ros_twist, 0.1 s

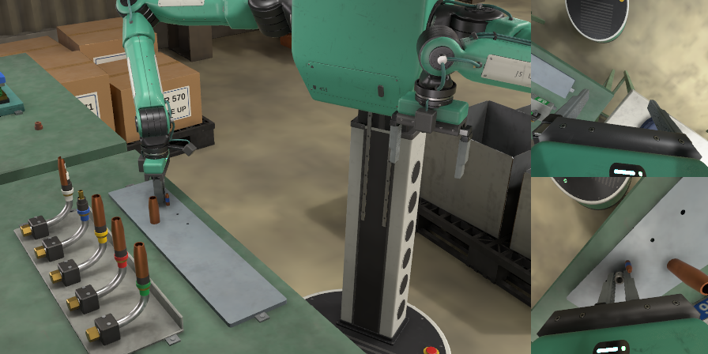R 349 -432 16, 0 0 -100, 87 50 0, 16. L 426 281 331, 0 0 -100, 0 100 0, 110. Base. Camera 1501 606 884, -75 -47 -47, -52 85 -1

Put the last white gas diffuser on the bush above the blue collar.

right_twist: {linear: {x: 0.040, y: 0.002, z: 0.108}, angular: {x: 0.00, y: 0.00, z: 0.00}}
right_gripper: {position: 0.000}
left_twist: {linear: {x: 0.000, y: 0.000, z: 0.000}, angular: {x: 0.00, y: 0.00, z: 0.00}}
left_gripper: {position: 0.110}
cmd_vel: {linear: {x: 0.000, y: 0.000}, angular: {z: 0.00}}
